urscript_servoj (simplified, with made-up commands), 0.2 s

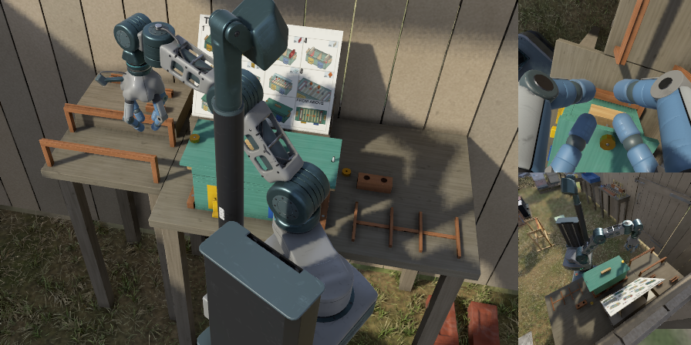R joints -60 -37 34 52 0 94 94, 88 599 260, 0 0 -100, 100 5 0, 32, tips 0 -25 157, 25 0 158, 0 25 158, -25 0 157. Torso joints 575. Base. Camera -606 -364 1223, 54 46 -70, 66 -75 2
servoj([-1.0457, -0.6470, 0.5912, 0.9037, 0.0043, 1.6469, 1.6426])
rq_move(204)
set_thumb([0.000, -0.025, 0.157])
set_index([0.025, 0.000, 0.158])
set_middle([0.000, 0.025, 0.158])
set_ring([-0.025, 0.000, 0.157])
set_torso([0.575])
set_base([0.000, 0.000, 0.0000])

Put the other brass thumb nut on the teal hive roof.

servoj([-1.0867, -0.5827, 0.5828, 0.8141, 0.0035, 1.7448, 1.5940])
set_thumb([0.000, -0.026, 0.157])
set_index([0.025, 0.000, 0.157])
set_middle([0.000, 0.026, 0.158])
set_ring([-0.026, 0.000, 0.157])
set_base([0.000, 0.000, -0.0003])
